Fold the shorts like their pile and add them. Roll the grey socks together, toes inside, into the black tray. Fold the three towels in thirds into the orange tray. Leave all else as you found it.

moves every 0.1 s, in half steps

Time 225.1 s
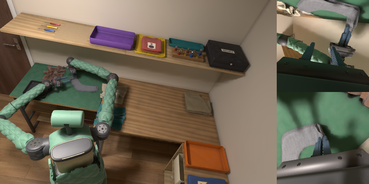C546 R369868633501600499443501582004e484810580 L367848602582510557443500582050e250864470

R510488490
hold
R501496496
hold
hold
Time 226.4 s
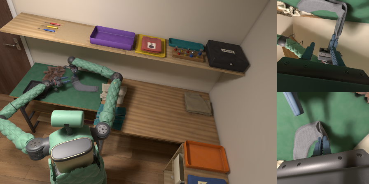C546 R376856623500600500443500583004e494804577 L367848602582510557443500582050e250864470

R522460468e515490495
R520460467500498500500
R522460468
R522460470
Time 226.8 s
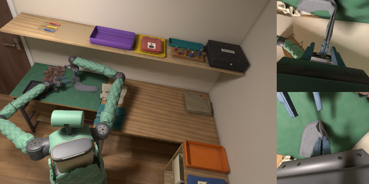C546 R381848617500600500443500582004e500800575 L367848602582510557443500582050e250864470

R519466473
R517470475
R512476482
R507484487
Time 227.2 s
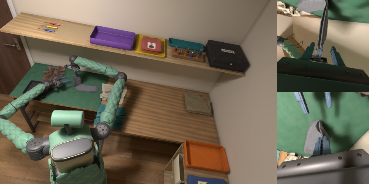C546 R384843612500600500443500582004e504798574 L367848602582510557443500582050e250864470

hold
hold
hold
R500496498 L501496496
hold
